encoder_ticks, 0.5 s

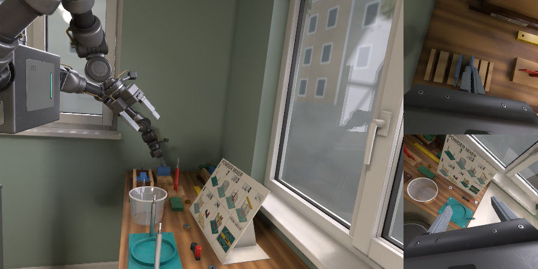R joints 132 24 -122 140 -59 -29 -38, 512 -157 463, 69 16 -71, 65 -58 50, 90. L joints 71 58 -115 62 -20 -1 -71, 599 609 96, 50 7 -87, 13 -99 0, 3. Torso joints 874. Base. Camera 565 -1027 580, 15 97 -16, 99 -14 10
3555,2324,663,3637,1378,1723,1621,90,2852,2707,739,2750,1825,2040,1241,3,874,0,0,2048

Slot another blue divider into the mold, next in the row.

3554,2323,662,3638,1378,1721,1622,90,3013,2818,729,3007,1691,1920,1271,0,875,0,0,2048
